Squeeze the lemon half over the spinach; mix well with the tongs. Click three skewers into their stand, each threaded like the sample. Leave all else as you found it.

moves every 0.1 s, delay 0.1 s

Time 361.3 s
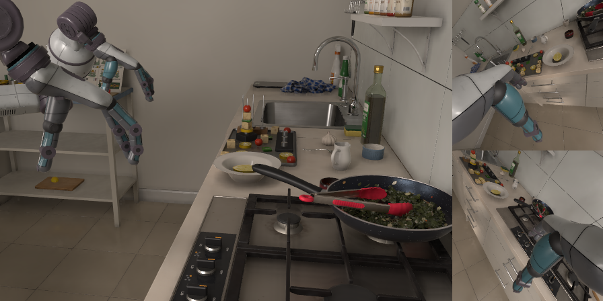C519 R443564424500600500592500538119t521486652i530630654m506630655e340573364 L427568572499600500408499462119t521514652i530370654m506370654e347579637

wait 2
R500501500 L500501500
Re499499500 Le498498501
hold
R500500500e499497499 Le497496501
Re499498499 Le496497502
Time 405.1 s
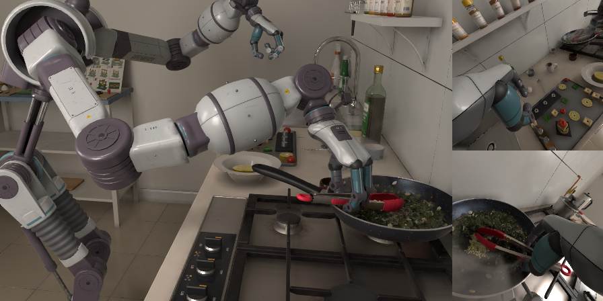C519 R566600458505600502538500408031t521530653i530583654m506579654e443574459 L540549653492599485410500545008t524462633i526422635m509446593e448553739

Rt500495500i500507500m500509500
Rt501492500i500512500m500515499
Rt501489499i500514499m501518498
Rt501487499i500515499m501519498
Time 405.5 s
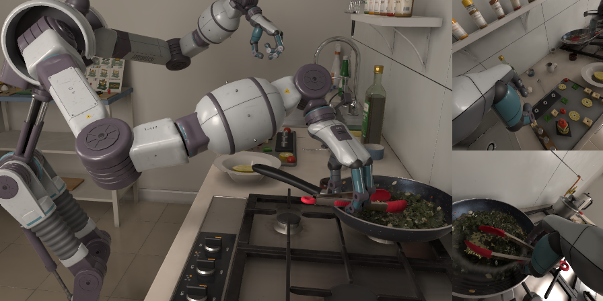C519 R566600458505600502539500408053t521521653i530595655m506592654e443574459 L540549653492599485410500545008t524462633i526422635m509446593e448553739

Rt500486499i500514499m500511500
Rt500493500i500506500m499504501
Rt500500501i500499501
Rm500499501
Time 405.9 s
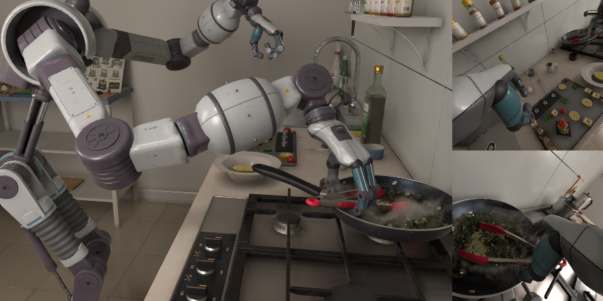C519 R566600458505600502538500408079t522509652i530609654m506606654e443574459 L540549653492599485410500545008t524462633i526422635m509446593e448553739

R500499500t499502501
R500498500i500499500
R500497500
Rt500499500
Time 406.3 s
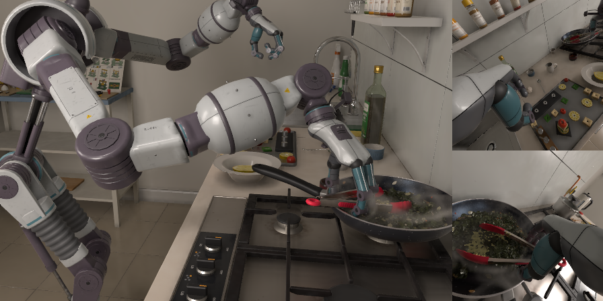C519 R566599458505600502538500408074t521511654i530605655m506606654e443574459 L540549653492599485410500545008t524462633i526422635m509446593e448553739

R500498500t500503500i500497500m500496500
Ri500495500m500495500
Rt500504500i500495500m500495500
Rt500504500i500495500m500495500
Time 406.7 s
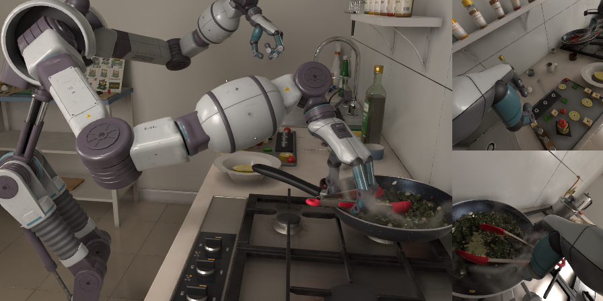C519 R566599458505600502538500408068t521513654i530602655m506602655e443573459 L540549653492599485410500545008t524462633i526422635m509446593e448553739

Rt500504500i500495500m500495500
Ri500495500m500495500
Rt500504500i500495500m500495500
Rt500504500i500495500m500495500
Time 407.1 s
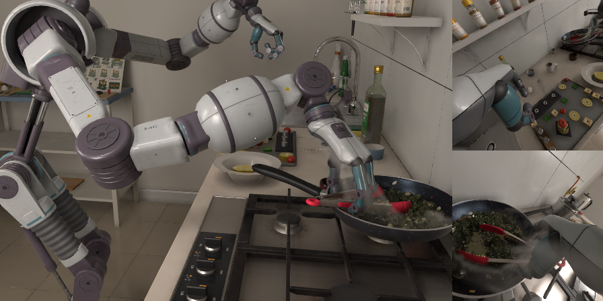C519 R566599458505600502538500408058t522517654i530596655m506596655e443573459 L540549653492599485410500545008t524462633i526422635m509446593e448553739

Rt500504500i500495500m500495500
Rt500499500i500501500m500495500
Ri500501500m500495500
Rt500501500i500499500m500499500
